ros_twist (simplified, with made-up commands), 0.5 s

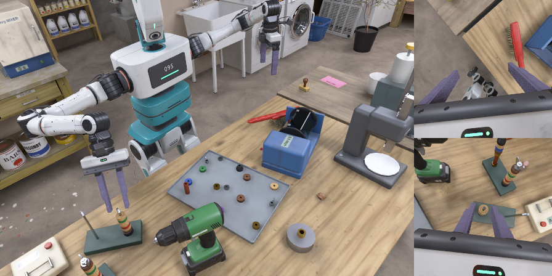R 475 -509 158, 42 -27 -87, -54 -84 0, 40. L 387 399 230, 0 0 -100, 83 -56 0, 128. Base. Camera 1075 -649 832, -58 51 -64, 71 70 -9

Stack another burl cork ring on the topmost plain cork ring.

right_twist: {linear: {x: 0.094, y: 0.178, z: 0.017}, angular: {x: 0.02, y: 0.08, z: 0.34}}
right_gripper: {position: 0.040}
left_twist: {linear: {x: 0.000, y: 0.000, z: 0.000}, angular: {x: 0.00, y: 0.00, z: 0.00}}
left_gripper: {position: 0.128}
cmd_vel: {linear: {x: 0.000, y: 0.000}, angular: {z: 0.000}}
